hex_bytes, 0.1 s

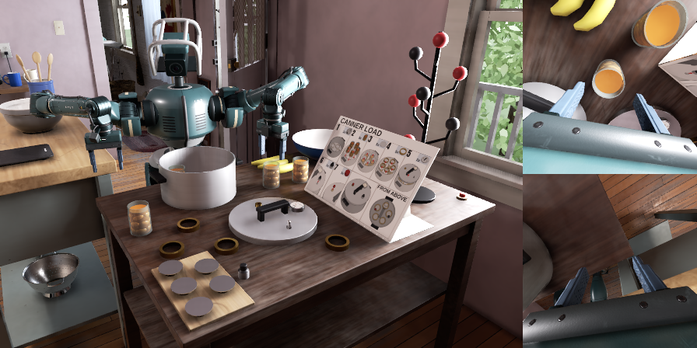R -520 512 1279, 0 100 1, -95 0 -30, 72. L 39 505 1396, -1 100 1, 79 1 -62, 80. Base. Camera 638, 0 39 92, 100 0 0

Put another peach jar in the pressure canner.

80080080080080080058280D7E88A67E581C7F845D800800800
